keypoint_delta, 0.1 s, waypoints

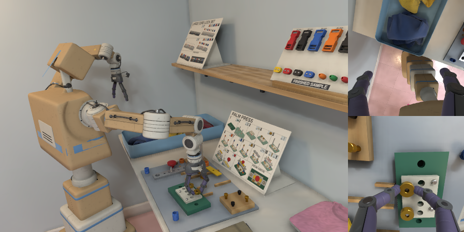R 33 676 1027, 0 100 0, -93 0 -35, 22, tips 0 -18 146, 0 21 146. L -368 365 1617, 0 100 0, 67 0 -74, 126, tips 0 75 146, 0 -74 147. Base. Camera 1497, -3 30 95, 99 10 0

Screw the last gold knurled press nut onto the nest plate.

R500500498484500472514500528t500514493i500477491 L500500500500499499500500499 B500501500
